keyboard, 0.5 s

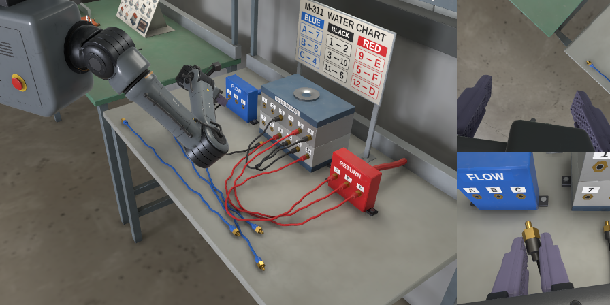R -35 831 1442, 49 71 51, 72 0 -70, 18. L -655 456 1771, 0 100 0, 90 0 -44, 94. Base. Camera 1771, -1 59 80, 100 1 0

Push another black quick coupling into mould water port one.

R> d100 f9 s24 e16 x18
